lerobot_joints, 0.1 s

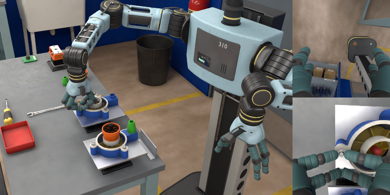R joints 101 47 -110 86 98 -79 -134, 533 -266 944, 0 0 -100, -99 17 0, 8, tips 19 -12 109, 19 12 109, -19 7 110, -19 -6 109. L joints 128 83 -115 124 -79 98 -50, 372 333 1046, 0 0 -100, 0 -100 0, 112, tips 19 66 131, 19 -66 131, -19 -66 131, -19 66 131. Torso joints 704. Base. Camera 1029 686 1682, -55 -64 -54, -77 64 3
{"right_j1.pos": 100.7, "right_j2.pos": 47.5, "right_j3.pos": -109.9, "right_j4.pos": 85.9, "right_j5.pos": 98.0, "right_j6.pos": -78.7, "right_j7.pos": -133.7, "right_grip.pos": 7, "right_thumb_x.pos": 18.6, "right_thumb_y.pos": -11.8, "right_thumb_z.pos": 108.9, "right_index_x.pos": 18.6, "right_index_y.pos": 12.3, "right_index_z.pos": 109.0, "right_middle_x.pos": -18.6, "right_middle_y.pos": 7.3, "right_middle_z.pos": 109.6, "right_ring_x.pos": -18.6, "right_ring_y.pos": -6.3, "right_ring_z.pos": 109.2, "left_j1.pos": 128.4, "left_j2.pos": 83.4, "left_j3.pos": -115.5, "left_j4.pos": 123.8, "left_j5.pos": -79.4, "left_j6.pos": 98.2, "left_j7.pos": -49.8, "left_grip.pos": 100, "left_thumb_x.pos": 18.6, "left_thumb_y.pos": 66.1, "left_thumb_z.pos": 131.0, "left_index_x.pos": 18.6, "left_index_y.pos": -66.1, "left_index_z.pos": 131.0, "left_middle_x.pos": -18.6, "left_middle_y.pos": -66.1, "left_middle_z.pos": 131.0, "left_ring_x.pos": -18.6, "left_ring_y.pos": 66.1, "left_ring_z.pos": 131.0, "t1.pos": 704.2, "forward.pos": 0.0, "left.pos": 0.0, "turn_left.pos": 0.0}

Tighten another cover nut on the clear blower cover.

{"right_j1.pos": 101.4, "right_j2.pos": 45.9, "right_j3.pos": -111.6, "right_j4.pos": 82.5, "right_j5.pos": 99.7, "right_j6.pos": -78.1, "right_j7.pos": -101.5, "right_grip.pos": 0, "right_thumb_x.pos": 18.5, "right_thumb_y.pos": -8.0, "right_thumb_z.pos": 106.9, "right_index_x.pos": 18.6, "right_index_y.pos": 7.4, "right_index_z.pos": 106.1, "right_middle_x.pos": -18.6, "right_middle_y.pos": 4.5, "right_middle_z.pos": 106.5, "right_ring_x.pos": -18.6, "right_ring_y.pos": -4.1, "right_ring_z.pos": 106.1, "left_j1.pos": 128.4, "left_j2.pos": 83.4, "left_j3.pos": -115.5, "left_j4.pos": 123.7, "left_j5.pos": -79.4, "left_j6.pos": 98.2, "left_j7.pos": -49.8, "left_grip.pos": 100, "left_thumb_x.pos": 18.6, "left_thumb_y.pos": 66.1, "left_thumb_z.pos": 131.0, "left_index_x.pos": 18.6, "left_index_y.pos": -66.1, "left_index_z.pos": 131.0, "left_middle_x.pos": -18.6, "left_middle_y.pos": -66.1, "left_middle_z.pos": 131.0, "left_ring_x.pos": -18.6, "left_ring_y.pos": 66.1, "left_ring_z.pos": 131.0, "t1.pos": 704.3, "forward.pos": 0.1, "left.pos": -0.1, "turn_left.pos": 0.0}
